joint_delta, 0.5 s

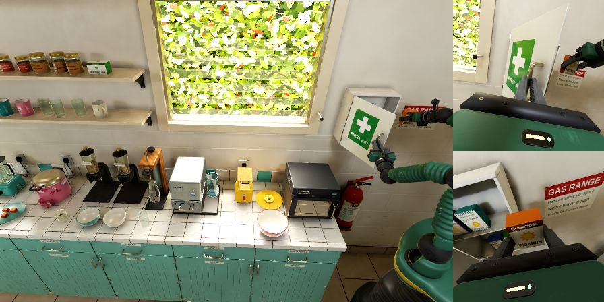R joints 28 -4 22 96 -36 37 45, 574 -348 1589, 73 -46 -50, -53 -85 0, 64. L joints 2 3 17 131 -31 -55 21, 545 -49 1530, 76 -65 11, -65 -76 -1, 10. Torso joints 884. Base. Camera -84 1196 2228, 74 -39 -55, -46 -89 0

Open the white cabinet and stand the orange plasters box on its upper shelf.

R432623569380354584629496 L499502501495504505503490 B500500500
